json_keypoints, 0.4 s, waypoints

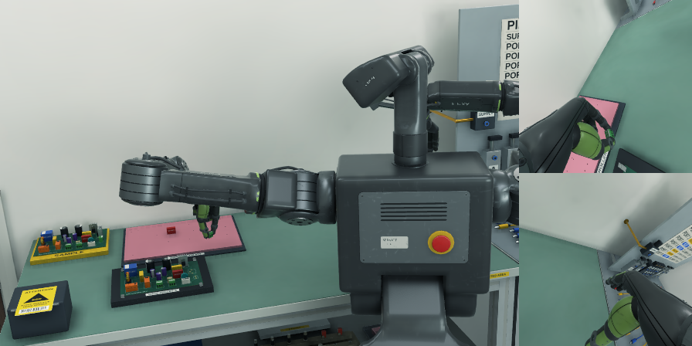R 459 -39 1054, 0 0 -100, 97 -26 0, 96, tips 15 -12 123, 21 106 124, 4 106 125, -13 107 122, -28 104 102. L 341 500 904, 0 0 -100, -92 39 0, 4, tips 15 -32 125, 16 -59 126, 6 -44 69, -10 -41 61, -21 -40 55. Base. Camera -1204 83 1559, 94 17 -30, 15 -99 -7
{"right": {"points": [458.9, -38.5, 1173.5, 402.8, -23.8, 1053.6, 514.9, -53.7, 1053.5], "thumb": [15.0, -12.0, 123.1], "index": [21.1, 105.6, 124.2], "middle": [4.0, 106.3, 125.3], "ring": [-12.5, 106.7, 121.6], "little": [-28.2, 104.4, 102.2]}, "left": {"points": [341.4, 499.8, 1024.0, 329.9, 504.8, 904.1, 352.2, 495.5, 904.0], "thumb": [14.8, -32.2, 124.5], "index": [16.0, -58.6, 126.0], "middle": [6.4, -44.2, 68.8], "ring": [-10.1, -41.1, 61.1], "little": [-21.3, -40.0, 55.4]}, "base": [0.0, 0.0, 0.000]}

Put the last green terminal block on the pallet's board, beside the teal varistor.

{"right": {"points": [458.1, -38.5, 1173.9, 401.9, -23.7, 1053.9, 514.0, -53.6, 1053.8]}, "left": {"points": [247.2, 510.1, 1020.1, 236.7, 508.8, 900.1, 256.5, 511.5, 900.0], "thumb": [15.2, -37.2, 123.2], "index": [16.1, -53.3, 123.9], "middle": [6.3, -44.0, 69.1], "ring": [-10.2, -41.2, 60.9], "little": [-21.0, -40.1, 55.4]}, "base": [0.0, 0.0, 0.001]}
